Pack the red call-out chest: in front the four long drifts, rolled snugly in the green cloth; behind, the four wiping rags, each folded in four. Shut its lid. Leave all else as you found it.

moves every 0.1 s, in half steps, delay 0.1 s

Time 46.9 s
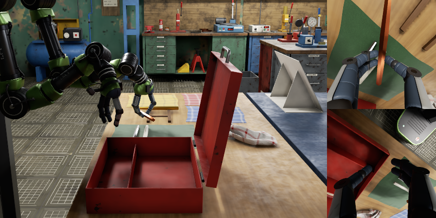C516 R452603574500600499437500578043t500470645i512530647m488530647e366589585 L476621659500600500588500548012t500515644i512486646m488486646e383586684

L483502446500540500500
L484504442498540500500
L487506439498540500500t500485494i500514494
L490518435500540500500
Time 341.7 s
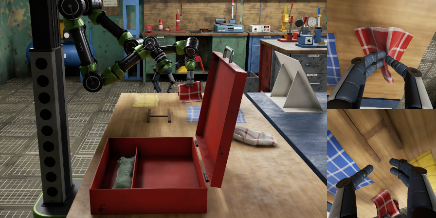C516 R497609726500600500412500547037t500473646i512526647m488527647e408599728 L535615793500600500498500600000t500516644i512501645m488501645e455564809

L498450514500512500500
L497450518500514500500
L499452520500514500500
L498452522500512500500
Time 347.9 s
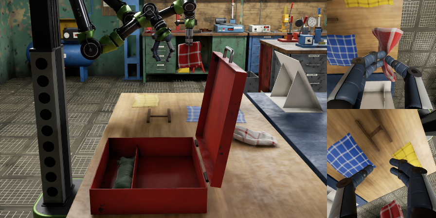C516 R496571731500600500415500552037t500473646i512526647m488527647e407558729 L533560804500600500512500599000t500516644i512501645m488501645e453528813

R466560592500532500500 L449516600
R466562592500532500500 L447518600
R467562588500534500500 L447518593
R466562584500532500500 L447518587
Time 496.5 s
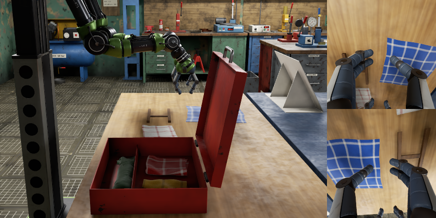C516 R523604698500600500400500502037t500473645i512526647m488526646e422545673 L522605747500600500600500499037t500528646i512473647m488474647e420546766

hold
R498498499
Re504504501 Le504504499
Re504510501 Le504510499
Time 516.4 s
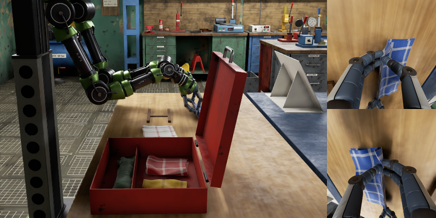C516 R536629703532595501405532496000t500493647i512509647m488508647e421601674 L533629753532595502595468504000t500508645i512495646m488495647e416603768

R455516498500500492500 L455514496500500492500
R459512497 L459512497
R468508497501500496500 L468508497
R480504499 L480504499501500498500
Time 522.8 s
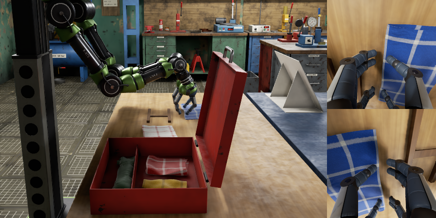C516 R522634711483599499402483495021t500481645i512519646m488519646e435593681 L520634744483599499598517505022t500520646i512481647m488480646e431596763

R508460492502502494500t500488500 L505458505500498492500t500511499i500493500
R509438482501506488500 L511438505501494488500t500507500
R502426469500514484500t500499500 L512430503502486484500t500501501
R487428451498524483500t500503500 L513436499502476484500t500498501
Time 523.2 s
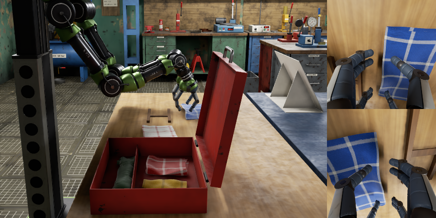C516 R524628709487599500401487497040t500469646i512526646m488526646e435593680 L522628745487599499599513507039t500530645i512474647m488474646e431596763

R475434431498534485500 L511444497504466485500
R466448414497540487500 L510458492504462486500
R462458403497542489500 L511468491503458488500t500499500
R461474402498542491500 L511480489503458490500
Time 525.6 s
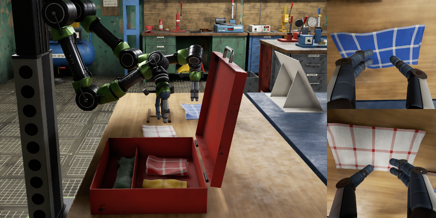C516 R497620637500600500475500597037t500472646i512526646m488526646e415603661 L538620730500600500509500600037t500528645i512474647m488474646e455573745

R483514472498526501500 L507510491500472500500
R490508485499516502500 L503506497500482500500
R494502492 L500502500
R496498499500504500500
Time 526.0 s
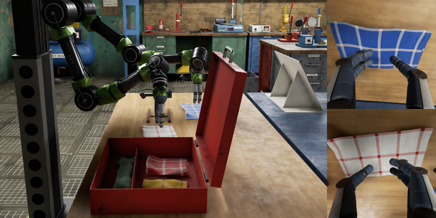C516 R494623632500600500489500599037t500472646i512526646m488526646e415603660 L539622728500600500493500600037t500528645i512474647m488474646e460566744

R498498501
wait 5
R499496504 L497498503
hold
hold
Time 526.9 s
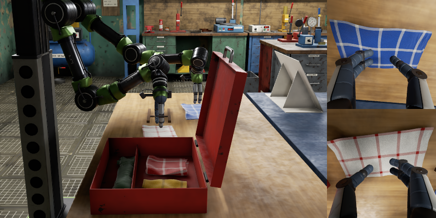C516 R494622632500600500490500600037t500472646i512526646m488526646e415603660 L539622728500600500493500600037t500528645i512474647m488474646e460566743

R498498501
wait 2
R497518503 L499518498
R496538505 L499538496
R496556505 L499556496
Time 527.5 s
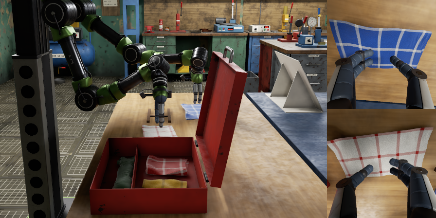C516 R494623632500600500490500600037t500472646i512526646m488526646e415603660 L539623728500600500493500600037t500528645i512474647m488474646e460566744

R497558503 L497558497
R498542501 L496542499
Le504498499
hold
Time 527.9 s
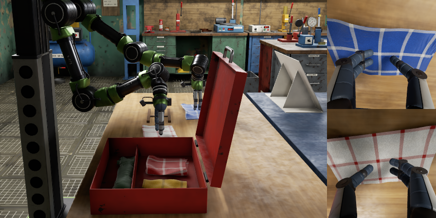C516 R494632633499600500490500600037t500472646i512526646m488526646e411604660 L539632727499600500493500600037t500528645i512474647m488474646e461563743

hold
hold
hold
R498500501 L498500501
R498502501 L498502501
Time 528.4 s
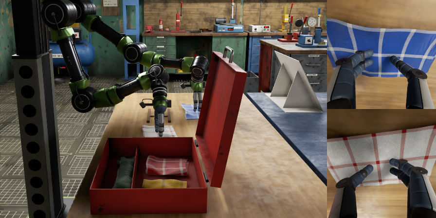C516 R494633633500600500490500600037t500472646i512526646m488526646e411605660 L539633727500600500493500600037t500528645i512474647m488474646e461564743

R498506501 L498506501
R499508502 L497508503
R499510502 L497510503
R499512502 L497510503
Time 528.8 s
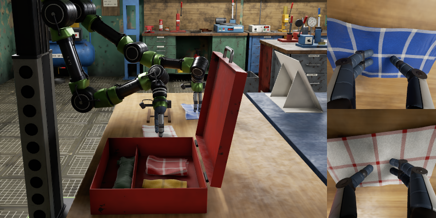C516 R494634633500600500490500600037t500472646i512526646m488526646e411605660 L539634727500600500493500600037t500528645i512474647m488474646e462564743

R498510501 L498510501
R498508501
L498508501
hold
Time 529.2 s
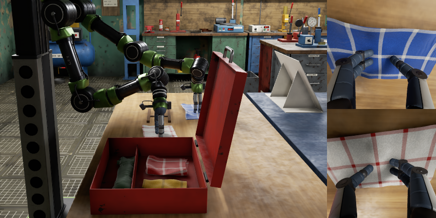C516 R494635633500600500490500600036t500473645i512526646m488526646e411605660 L539635727500600500493500600037t500528645i512474646m488474646e462563742

hold
Ri500501501m500501501 Lm500499501
Li500499501
R498508501
Rt500505500i500496500m500495500 Lt500495500i500504500m500504500
Ri500495500
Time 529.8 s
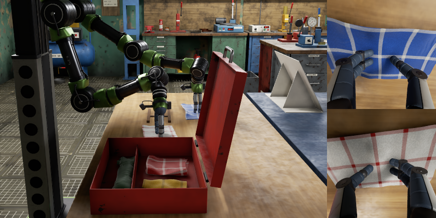C516 R494635633500600500490500600036t500472645i512526646m488526646e411605660 L540635727500600500493500600037t500528645i512474646m488474646e463562742

Li500505500m500505500
Rt500505500i500496500m500495500 L495508503t500495500m500504500
Ri500496500 Li500504500m500504500
Rt500504500i500496500m500496500 Lt500495500i500504500m500504500
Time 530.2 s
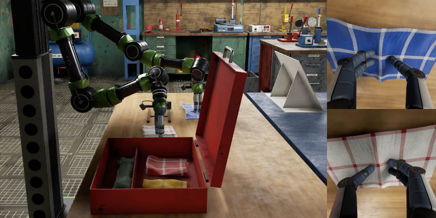C516 R494635633500600500490500600028t500476645i512522646m488522646e411605660 L540635727500600500493500600029t500523645i512478646m488478646e463562742

Rt500505500i500496500m500495500 Lt500495500m500504500
Rt500499500i500496500 Lt500495500i500504500m500504500
Ri500496500m500495500 Lt500495500i500504500m500504500
Rt500498500i500496500m500495500 Lt500501500i500504500m500504500
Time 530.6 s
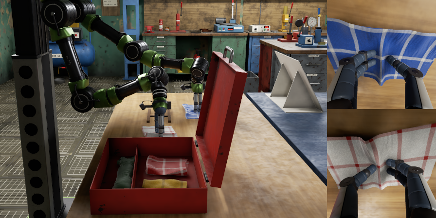C516 R494635633500600500490500600022t500480645i512518646m488518646e411605660 L540635727500600500493500600022t500519646i512480646m488481646e463562742

Ri500496500 Lt500502500i500504500m500504500
Ri500496500m500496500 Lt500502500i500504500m500504500
Ri500496500m500496500 Li500504500m500504500
Ri500496501m500496501 Li500504500m500504500
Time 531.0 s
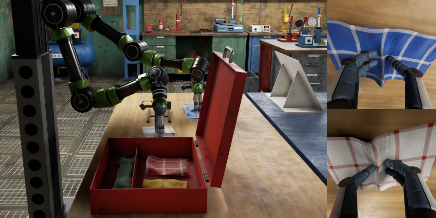C516 R494635633500600500490500600019t500478645i512514646m488514646e411605660 L540635727500600500493500600018t500519645i512483646m488485646e463562742

Ri500496501m500496501 Li500504500m500504500
Ri500496500m500496500 Li500504500
Ri500495500m500495500 Lm500504500
Ri500495500m500495500 Li500504500
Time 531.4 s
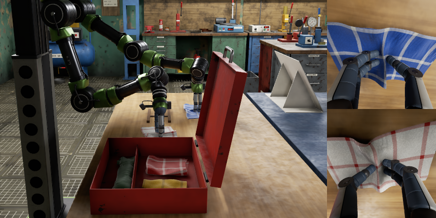C516 R494635633500600500490500600015t500478645i512510646m488511647e411605660 L540635727500600500493500600014t500519645i512487646m488489646e463562742

Rm500495500 Lm500504501
Ri500496500m500495500 Li500504500
Ri500496500m500495500 Lm500504500
Ri500496500 Li500504500m500505500
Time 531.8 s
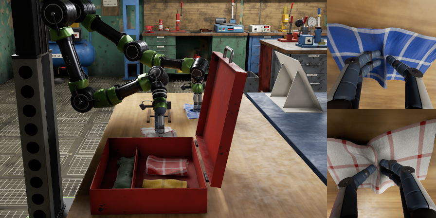C516 R494635633500600500490500600010t500478645i512505646m488505646e411605660 L540635727500600500493500600011t500519645i512490646m488493646e463562742

Ri500498500m500498500 Li500504500
Rt500505499i500497499m500497499 Lm500504500
Rt500512496i500493496m500493496 Li500504500m500504500
Rt500516494i500490494m500489494 Li500504500
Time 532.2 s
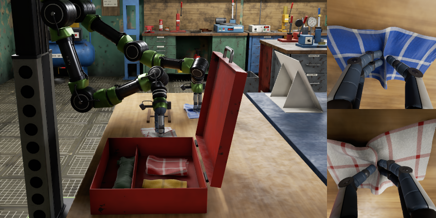C516 R494635633500600500490500600006t500479645i512502646m488502646e411605660 L540635727500600500493500600007t500519645i512493646m488496646e462562742

Rt500513495 Li500504500
Ri500492496m500493497 Li500505500
Ri500492497 Lt500497499i500502499m500502499
Lt500491497i500505497m500507497
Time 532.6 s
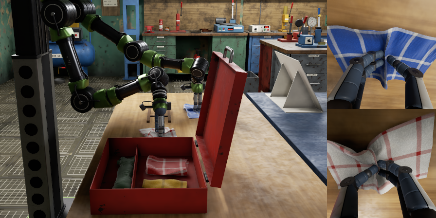C516 R494635633500600500490500600000t500484643i512499644m488498644e411605660 L540635727500600500493500600005t500520645i512497646m488499647e462562742

Lt500485495i500509495m500511495
Lt500485494i500509495m500511494
hold
hold
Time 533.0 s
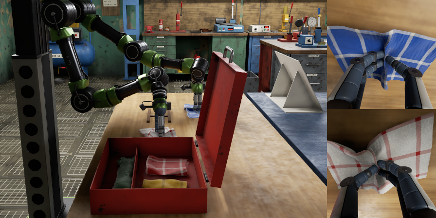C516 R494635633500600500490500600000t500484643i512499644m488497644e411605660 L540635727500600500493500600000t500516644i512499645m488501645e462562742

Lt500487495m500510495
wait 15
R498502501 L496502501
R498492501e500488500 L496494501e502484501
R498478501e500474500 L496480501e502470501
R498460501e500458500 L496460501e502454501
R498442501e502448501 L495442503e502448501
R498432501e504444499 L495430503e499444502
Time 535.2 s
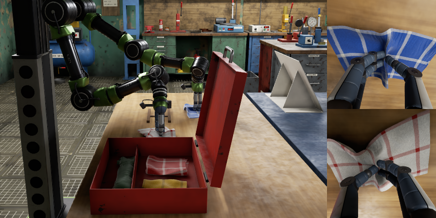C516 R494633633500600500490500600000t500485643i512498644m488497644e410602660 L540633727500600500493500600000t500516644i512500644m488501645e462560742

R498434501e504442499 L495434503e502442501
R499438502e504442499 L497440503e504440501
R499442502e504444499 L497444503e504438499
R499444502e502444501 L498442501e504438499
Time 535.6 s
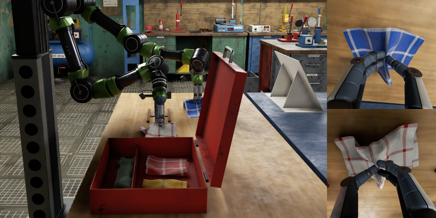C516 R494622633500600500490500600000t500485643i512498644m488497644e411593660 L539622727500600500493500600000t500516644i512500644m488501645e462552742

R498444501e502444501 L498442501e504440499
R498446501e502446501 L496444501e504440499
R498446501e502446501 L495446503e504440499
R498444501e502444501 L495444503e504440499
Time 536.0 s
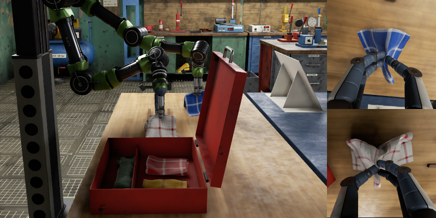C516 R494613633500600500490500600000t500485643i512498644m488497644e411585660 L540613727500600500493500600000t500516644i512500644m488501645e462543742

R498442501e502444501 L497444503e504438499
R498444501e502444501 L497444503e504438499
R498444501e502444501 L497444503e504438499
R498448501e502444501 L495446503e504438499
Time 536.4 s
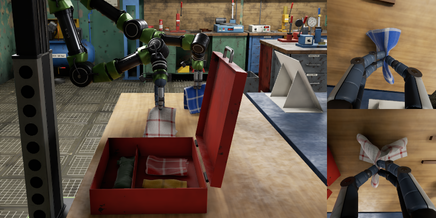C516 R494604633500600500490500600000t500485643i512498644m488497644e411576660 L540605727500600500493500600000t500516644i512500644m488501645e462534743

R498454501e500444500 L496454501e507432498
R498468501e500456500 L496466501e507444498
hold
hold
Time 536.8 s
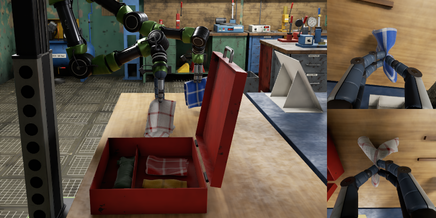C516 R494597633500600500490500600000t500485643i512498644m488497644e410567660 L540597727500600500493500600000t500516644i512500644m488501645e462525742

L497496503
hold
hold
hold
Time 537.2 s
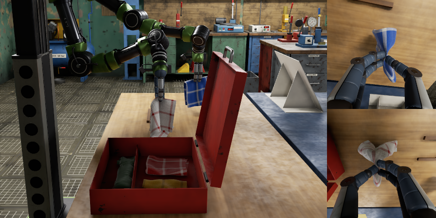C516 R494597633500600500490500600000t500485643i512498644m488497644e410566660 L540596727500600500493500600000t500516644i512500644m488501645e462523742

hold
hold
hold
hold
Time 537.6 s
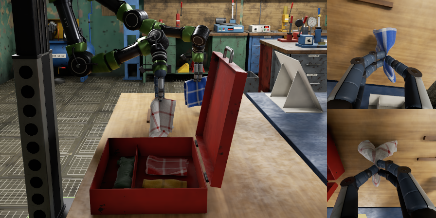C516 R494596633500600500490500600000t500485643i512498644m488497644e410566660 L540596727500600500493500600000t500516644i512500644m488501645e462523742

hold
hold
hold
hold
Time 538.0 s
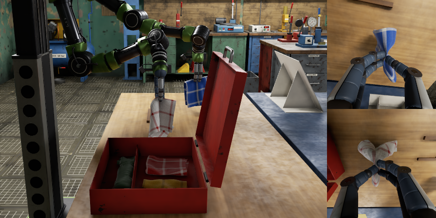C516 R494596633500600500490500600000t500485643i512498644m488497644e410566660 L540596727500600500493500600000t500516644i512500644m488501645e462523742

hold
hold
hold
hold
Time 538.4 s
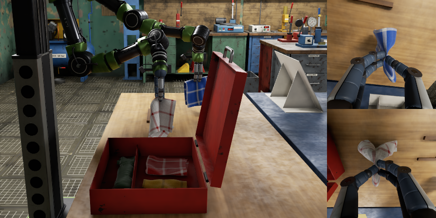C516 R494596633500600500490500600000t500485643i512498644m488497644e410566660 L540596727500600500493500600000t500516644i512500644m488501645e462523742

hold
hold
hold
hold
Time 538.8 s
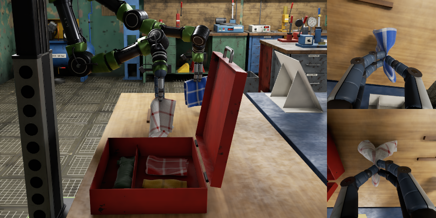C516 R494596633500600500490500600000t500485643i512498644m488497644e410566660 L540596727500600500493500600000t500516644i512500644m488501645e462523742

hold
hold
hold
R507500504499500496500
R519502505500500494500
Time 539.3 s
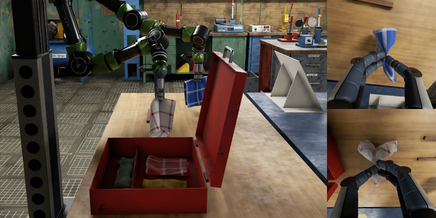C516 R494596633500600500490500600000t500485643i512498644m488497644e410566660 L540596727500600500493500600000t500516644i512500644m488501645e462523742

R534508505501498488500
R546512506502498484500
R552516506501500482500
R555518505501500482500
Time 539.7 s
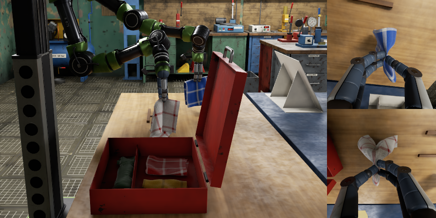C516 R499598633505600501490500599000t500485643i512498644m488497644e411566660 L540596727500600500493500600000t500516644i512500644m488501645e462523742

R552522506501500482500
R552524506502500484500
R550526506502500484500
R550528506502502486500
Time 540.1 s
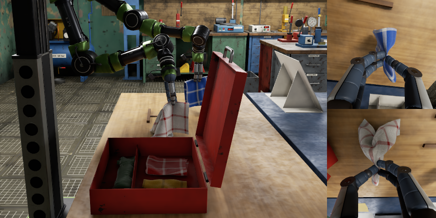C516 R508601634514599501490500599000t500485643i512498644m488497644e414565660 L540596727500600500493500600000t500516644i512500644m488501645e462523742

R548534505500502485500
R546536504499502487500
R546538504500502485500
R546538504502500486500
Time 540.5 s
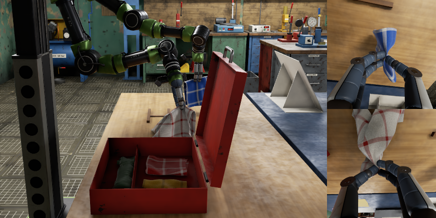C516 R517607634522598502491500600000t500485643i512498644m488497644e417564660 L540596727500600500493500600000t500516644i512500644m488501645e462524742

R545538504502500486500
R546538504501500488500
R546536504501502488500
R546538506501502488500
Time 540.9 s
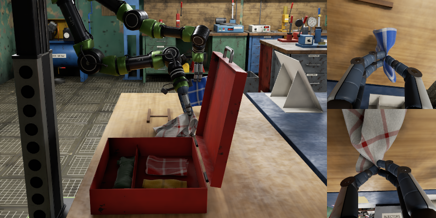C516 R525613635529596502491500600000t500485643i512498644m488497644e421563660 L540596727500600500493500600000t500516644i512500644m488501645e462524742

R546536506501502488500
R546536506501502488500
R545536504499502487500
R545536504499500487500
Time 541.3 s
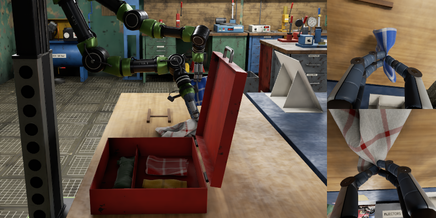C516 R533620635534594503492500600000t500485643i512498644m488497644e426561659 L540596727500600500493500600000t500516644i512500644m488501645e462524742

R545538504499500487500
R544536506501500488500
R538532504501502490500
R528524504500502492500
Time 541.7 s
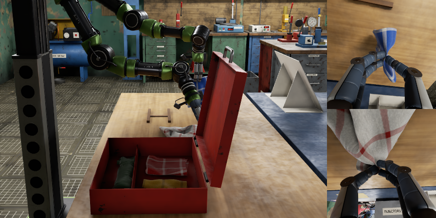C516 R541626636541591503492500600000t500485643i512498644m488497644e431558659 L540596727500600500493500600000t500516644i512500644m488501645e462524742

R516514502
R505506504501500496500
hold
hold
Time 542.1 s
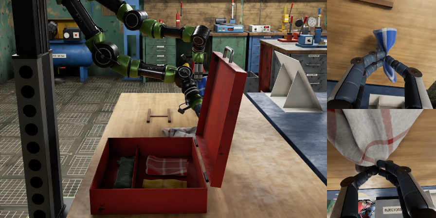C516 R545630636544590503493500600000t500485643i512498644m488497644e435556659 L540596727500600500493500600000t500516644i512500644m488501645e462524742

hold
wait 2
Rt500506498i500501499m500501499
Rt500498501i500514502m500515502
Rt500492503i500523503m500524503
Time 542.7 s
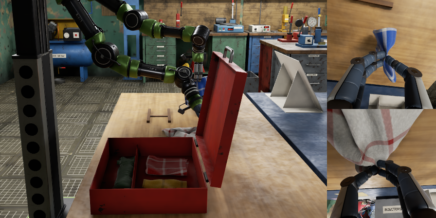C516 R545630636544590503493500600000t500486643i512499644m488499644e435556659 L540596727500600500493500600000t500516644i512500644m488501645e462524742

Rt500489503i500523502m500524502
Rt500492502i500515501m500515501
Rm500506500
Rt500499500i500502500
